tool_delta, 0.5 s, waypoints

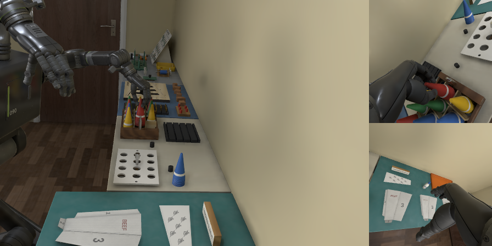R -290 245 761, 0 100 0, 95 0 -32, 96, tips 15 -12 123, 21 106 124, 4 106 125, -13 107 122, -28 104 102. L -148 523 1468, 8 100 1, -94 7 35, 12, tips 15 -33 124, 23 -60 125, 6 -60 126, -10 -42 56, -22 -42 51. Base. Camera 680, 4 38 93, 99 -10 0

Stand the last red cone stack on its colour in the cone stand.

R500500500 L503501532500500500488t500489497i499505498m500507497r500501501l500500500
